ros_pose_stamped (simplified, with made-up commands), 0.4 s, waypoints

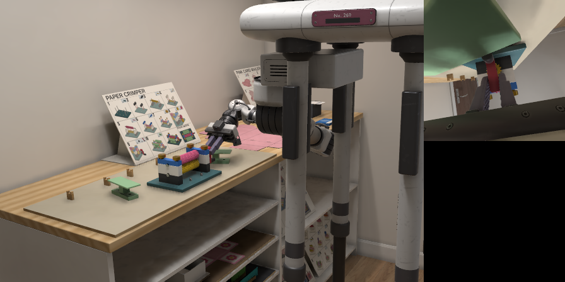R 606 -171 939, 1 86 -50, -100 0 -1, 17. Base. Camera -386 1198 1381, 57 -79 -23, -82 -57 -4
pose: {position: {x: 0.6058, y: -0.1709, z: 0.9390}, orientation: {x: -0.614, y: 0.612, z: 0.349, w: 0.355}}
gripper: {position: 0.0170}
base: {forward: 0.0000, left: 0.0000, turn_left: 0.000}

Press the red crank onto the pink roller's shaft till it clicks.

pose: {position: {x: 0.6054, y: -0.1647, z: 0.9393}, orientation: {x: -0.615, y: 0.612, z: 0.352, w: 0.351}}
gripper: {position: 0.0001}
base: {forward: -0.0001, left: -0.0002, turn_left: 0.000}
